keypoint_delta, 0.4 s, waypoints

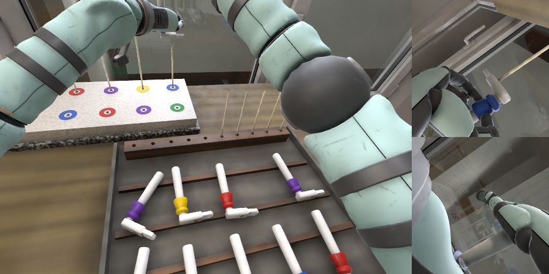R -99 127 543, -11 90 42, -59 -40 70, 25, tips 46 87 63, 22 121 81, 3 129 86. L -91 148 531, -24 23 94, -97 1 -25, 10, tips 15 -23 90, 15 -54 91, 6 -38 53. Base. Head -14 23. Camera 376, 7 71 71, 100 -9 0

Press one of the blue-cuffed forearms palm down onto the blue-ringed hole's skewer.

R500520501497499502502502496t501500500i500500501m500500501 L500513499509498504490499499t501494497i500508496m500500500 B500500500 E501500
